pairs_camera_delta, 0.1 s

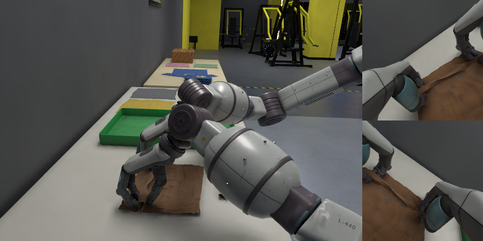R -78 141 983, -2 95 31, -100 -2 0, 9, tips 22 46 150, 30 73 153, 6 77 153. L -95 203 796, -2 95 32, 99 6 -9, 7, tips 23 -47 149, 30 -72 152, 6 -76 152. Base. Camera 465, 2 -95 -32

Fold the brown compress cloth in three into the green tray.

R: position x=+1 y=+3 z=+1 rotation rx=+0.0 ry=+0.2 rz=-0.4 grip=+6 thumb thumb_x=-1 thumb_y=-4 thumb_z=+1 index index_x=+0 index_y=+2 index_z=+1 middle middle_x=+0 middle_y=+0 middle_z=+0 | L: position x=+1 y=+2 z=+1 rotation rx=+0.1 ry=+0.1 rz=-0.2 grip=+7 thumb thumb_x=-1 thumb_y=+6 thumb_z=+3 index index_x=+0 index_y=-3 index_z=+2 middle middle_x=+0 middle_y=+0 middle_z=+1 | base forward=+0 left=+0 turn_left=+0.0
